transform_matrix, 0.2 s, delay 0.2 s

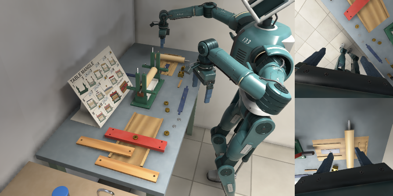R 511 -509 143, 0 0 -100, -11 -99 0, 68. L 337 291 305, 1 0 -100, 34 -94 0, 110. Base. Camera 504 1197 952, 5 -79 -61, -100 -7 0
right matrix: 0.994 -0.107 -0.003 0.511 -0.107 -0.994 0.005 -0.509 -0.003 -0.005 -1.000 0.143; gripper: 0.068
left matrix: 0.941 0.339 0.008 0.337 0.339 -0.941 0.001 0.291 0.008 0.001 -1.000 0.305; gripper: 0.110
base: 0.000 0.000 0.000

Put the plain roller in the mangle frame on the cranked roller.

right matrix: 0.965 -0.261 0.004 0.506 -0.261 -0.965 0.002 -0.537 0.004 -0.003 -1.000 0.077
left matrix: 0.941 0.339 0.007 0.337 0.339 -0.941 0.002 0.291 0.008 0.001 -1.000 0.305
